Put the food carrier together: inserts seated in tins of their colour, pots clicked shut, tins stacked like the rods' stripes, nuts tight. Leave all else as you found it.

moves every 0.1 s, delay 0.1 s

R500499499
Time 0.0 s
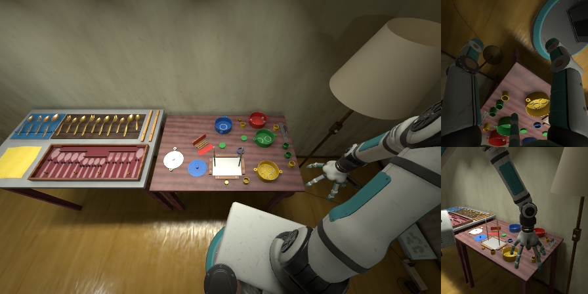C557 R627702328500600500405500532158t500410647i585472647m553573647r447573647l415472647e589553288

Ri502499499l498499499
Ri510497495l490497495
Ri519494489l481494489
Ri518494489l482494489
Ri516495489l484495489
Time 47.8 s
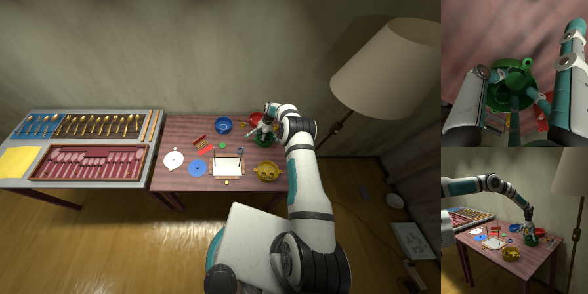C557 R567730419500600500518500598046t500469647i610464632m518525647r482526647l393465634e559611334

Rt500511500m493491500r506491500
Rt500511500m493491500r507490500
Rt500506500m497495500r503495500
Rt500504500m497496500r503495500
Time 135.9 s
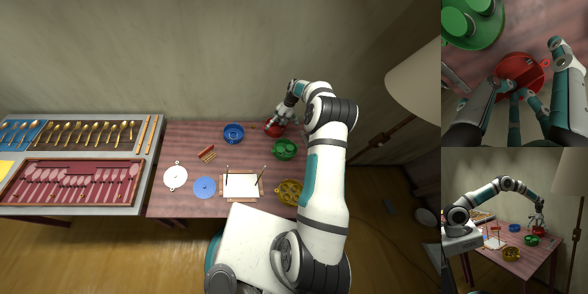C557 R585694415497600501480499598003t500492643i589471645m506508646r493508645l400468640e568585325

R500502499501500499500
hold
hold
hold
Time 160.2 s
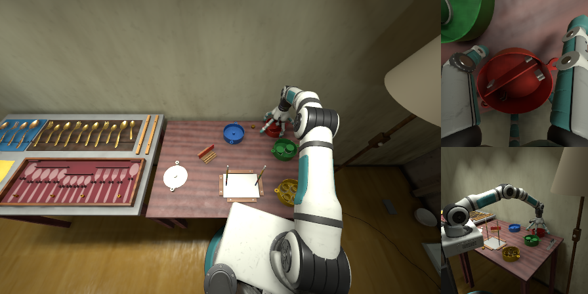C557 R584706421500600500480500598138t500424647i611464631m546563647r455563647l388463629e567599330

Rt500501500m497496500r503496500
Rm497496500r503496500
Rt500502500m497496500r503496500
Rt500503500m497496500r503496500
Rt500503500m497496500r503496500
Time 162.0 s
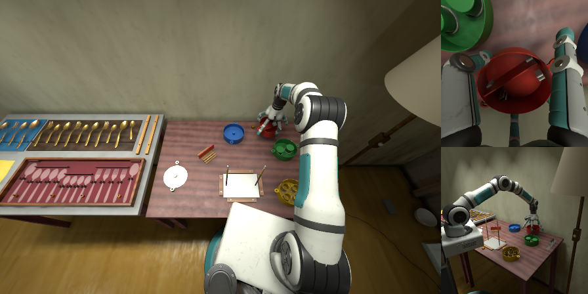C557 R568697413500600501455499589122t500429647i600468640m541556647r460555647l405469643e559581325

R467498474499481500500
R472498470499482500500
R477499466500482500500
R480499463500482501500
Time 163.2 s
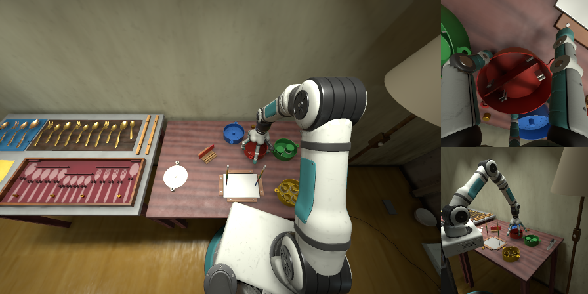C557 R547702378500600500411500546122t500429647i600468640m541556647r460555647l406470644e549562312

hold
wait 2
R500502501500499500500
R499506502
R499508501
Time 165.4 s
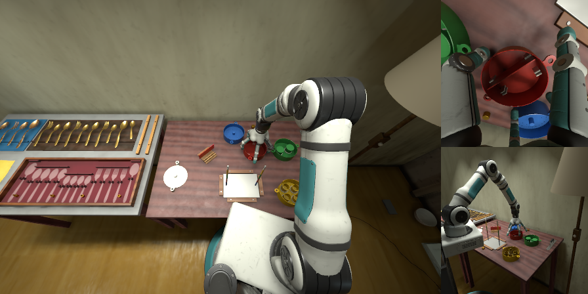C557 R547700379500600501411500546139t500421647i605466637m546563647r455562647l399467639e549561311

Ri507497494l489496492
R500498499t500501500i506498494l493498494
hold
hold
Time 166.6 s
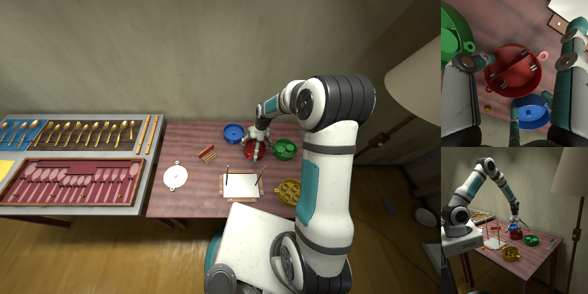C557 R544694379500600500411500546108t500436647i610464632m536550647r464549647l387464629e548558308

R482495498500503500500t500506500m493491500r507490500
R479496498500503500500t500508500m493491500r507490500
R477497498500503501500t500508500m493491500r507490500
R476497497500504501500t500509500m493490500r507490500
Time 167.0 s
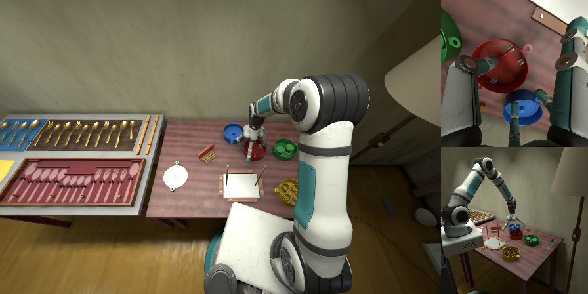C557 R535693378500600500414500550085t500444647i610464632m529539647r473538647l387464629e544557307

R476498497500504500500t500509500m493490500r507490500
R476499498500503500500t500510500m493490500r507490500
R476499497500503500500t500511500m493490500r507490500
R476499497500504500500t500511500m493490500r507490500
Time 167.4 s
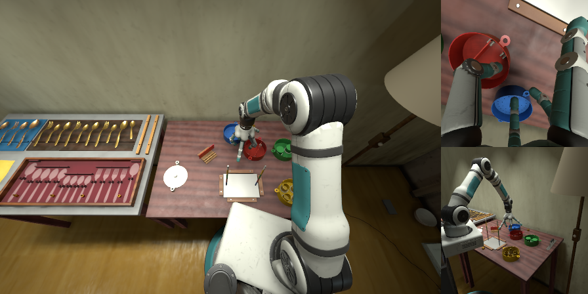C557 R524693378501600500417500555058t500456647i610464632m520528647r481526647l387464629e539557307

R476499497500504501500t500511500m493490500r507490500
R476499497500503501500t500511499m493490499r507490499
R476498498500503500500t500511499m493490499r504495499
R476498498500503500500t500511500m496495499r504495499
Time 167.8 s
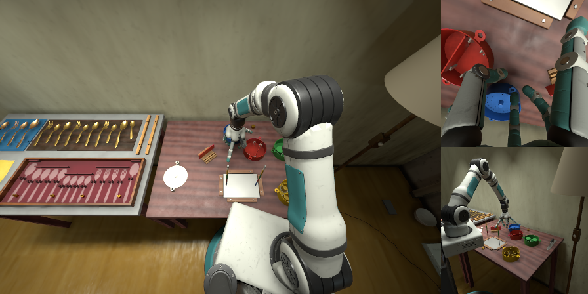C557 R513692377500600500420500560031t500470646i610464632m512517647r488516647l387464629e534558307

R476499497501503501500t500511500m497496500r503496500
R476499497501504501500t500511500
R476498498500504500500t500502499i502499498m498497499r502498499l500500501
R476498498500503500500t500507495i500500499m494492495r506492495l503501503
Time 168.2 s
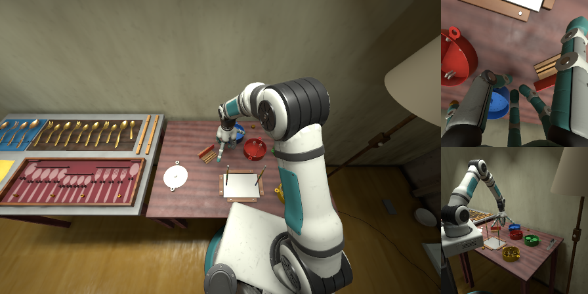C557 R502692376500600500423500564017t500482646i610464632m509513647r491512647l387464629e529560306

R476499497500503501500t500502500i502499498m499499500r500499500l500499500
R476499497500504501500t500502500m499499500r501499500l500499500
R476499497500504500500t500506497i501500499m496495497r504496497l503501503
R476499498500503500500t500498501i503499497m501502501r499502501l499500500
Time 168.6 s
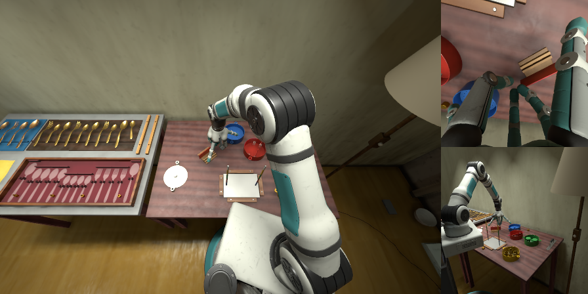C557 R491692376500600500427500568009t500485644i610464632m507509645r493509645l388463630e523562306

R477500497500503500500t500499502m501502501
R479500497500503500500t500502499i502499498m497498498r502498498l500500499
R481501498500503501500t500512493i499500501m493491493r507491493l503501503
R483502498t500500501i503499497m501502501r499502501l498500498
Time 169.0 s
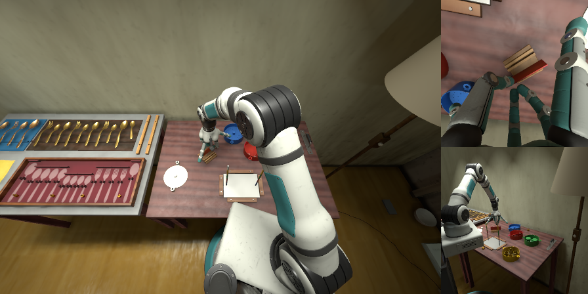C557 R481693375500600500430500572004t500489643i609464632m506507644r493507644l391464632e519564306

R488505498500501500500t500499501i503499497m499501500r501501500l497499497
R492506499501502500500t500502499i500501500m496498498r504498498l500500499
R496507499t500497503i504499496m502504502r499504502l498499498
R500506498i504499496
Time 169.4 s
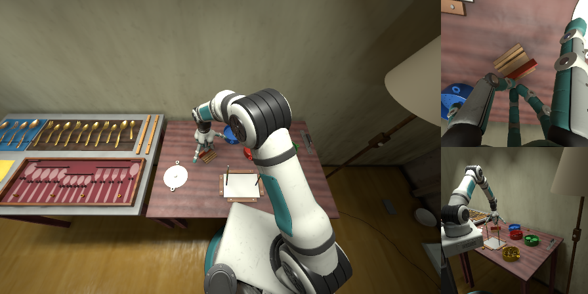C557 R477696375500600501432500573004t500490643i608465634m507507644r493507644l390464631e516567307

R501504499t500495504i504498496
R501502499i504498496r499502501
hold
hold
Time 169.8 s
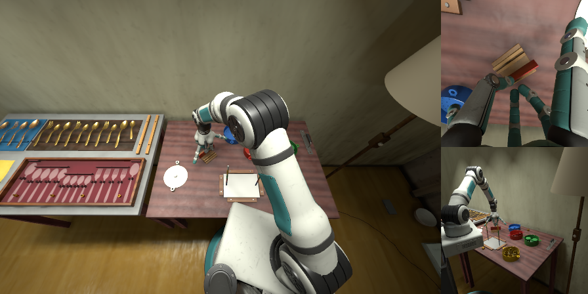C557 R477698375500600501432499573013t500485647i611464631m509512646r492512646l387463629e516568307

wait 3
R500502499
R500507499
R500512499499500500500
R501515499
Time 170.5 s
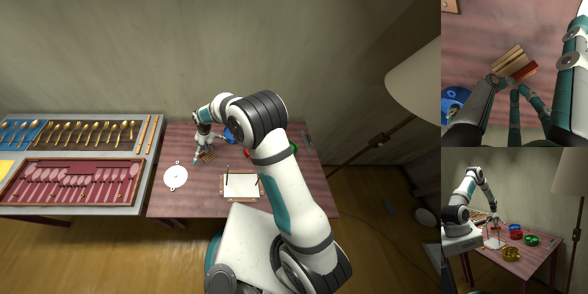C557 R477700375500600500432500573013t500485647i611464630m509512646r492512646l387463629e515570309

R501514499
R500509499
hold
R501500498
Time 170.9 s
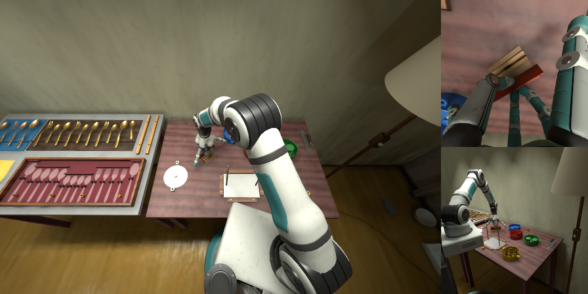C557 R477706375500600500432500573013t500485647i611464630m509512646r492512646l387463629e514572310

hold
hold
Rt500502500m499499500r501499500
R500499500t500506500m497496500r502496500
hold
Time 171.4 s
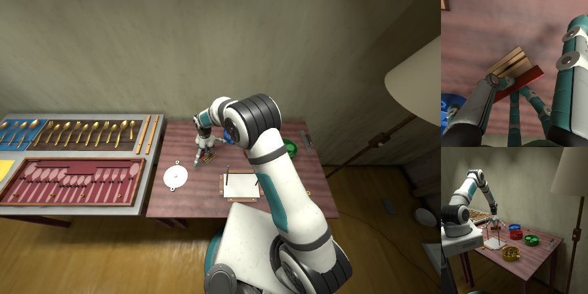C557 R477706374500600500432500573012t500486647i611464630m509512647r492511646l387463629e514572311

R501500499t500506500m497496500r503496500
Rt500506500m497496500r503496500
Rt500502500m496495501r504496501
Rt500503498i501500499m498498498r502498498
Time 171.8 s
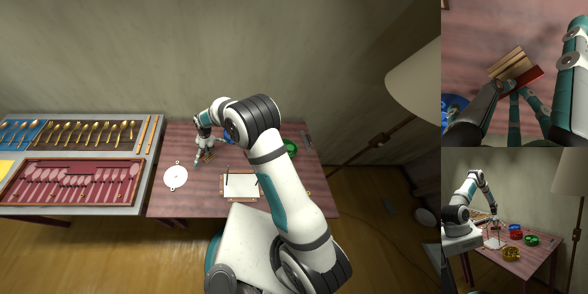C557 R477706375500600500432500573004t500492648i611464630m507508648r493508648l387463629e514573311

Rt500506496i500501500m496496496r504496496l503501502
Rt500510494i497501503m495494494r505494494l506502505
R500498499t500510494i494502505m494493494r506493494l506502505
R500493498i494502505l506502505
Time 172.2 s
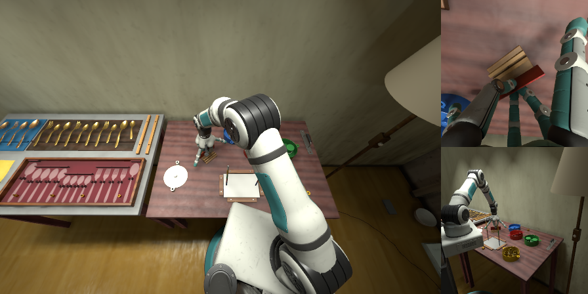C557 R477706375500600500432500573002t500493647i608465633m506508647r494508647l391464632e514573311

R501486498i494502505r506493495l506502505
R501477499i494502504l506502505
R503469500500503500500i496501503l506502504
R509462500500511500500l506502504
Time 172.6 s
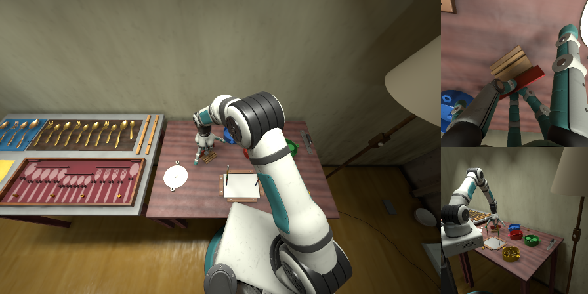C557 R477699374500600500432500574002t500494647i601467639m506508647r494508647l398467638e516567307

R516462500500519500500i497501502l506502504
R522473501500525500500t500509495i499500501m494493495l507502504
R526487502500530500500l507502504
R527495502500532500500i499500500
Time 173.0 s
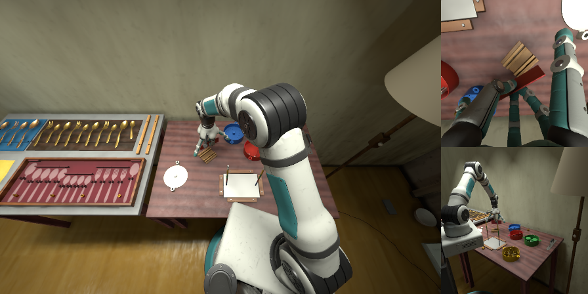C557 R485686375500600500459500591002t500494647i599468641m506508647r494508647l405469642e523560304

R527498502500532500500i499500500l504502502
R527499501500531500500
R527499501500531499500i496501502l502501501
R527499501500532499500
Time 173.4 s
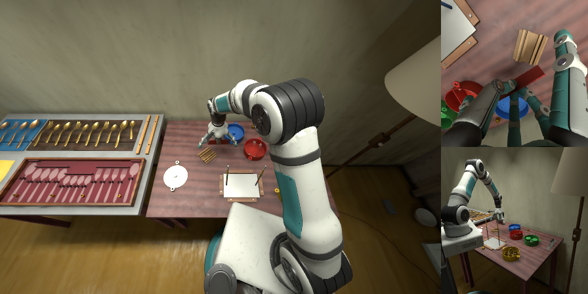C557 R497685376500600500507500600002t500494647i598468641m506508647r494508647l410471645e528557304

R527499501500532500500i495502503
R527499501500532500500
R527499502501532500500t500510494i497501502
R526499501501532500500
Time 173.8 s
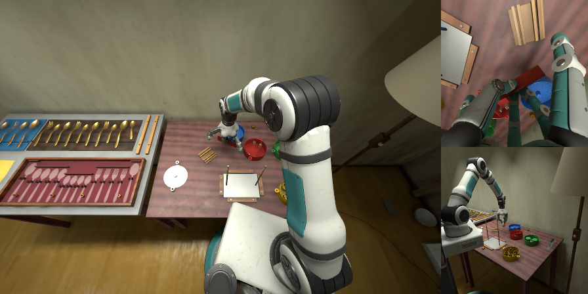C557 R509685378500600500554500584002t500494647i593470644m506508647r494508647l410471645e533556304

R527499501500531500500
R527498502500531500500
R527499501500532500500i501500499
R527499501500532500500
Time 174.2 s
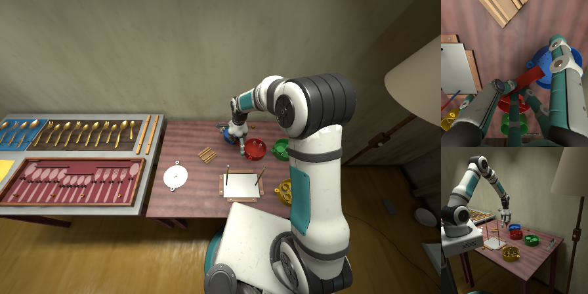C557 R520685379500600500587500549002t500494647i591470645m506508647r494508647l410471645e539555304

R527499501500532500500
R526499501500532499500i498501500r506493495
R526499502500531499500
R527501502501531500500
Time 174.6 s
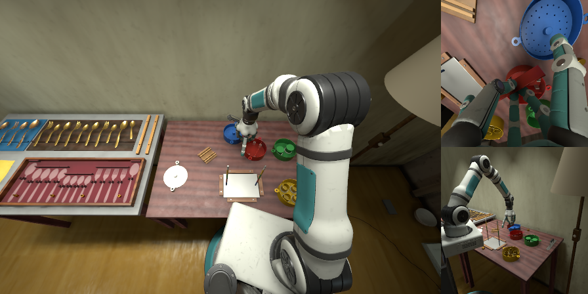C557 R532685380500600500600500501002t500494647i591471644m506508647r494508647l410471645e543555304

R526505501501531500500
R521512500500526500500
R516517500500519500500
R508516500500510500500
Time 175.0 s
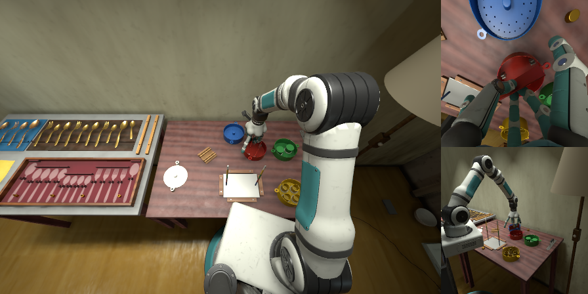C557 R542690381500600500591500459002t500494647i590471644m506508647r494508647l410471645e547557307

R503511500
R501505499
hold
hold
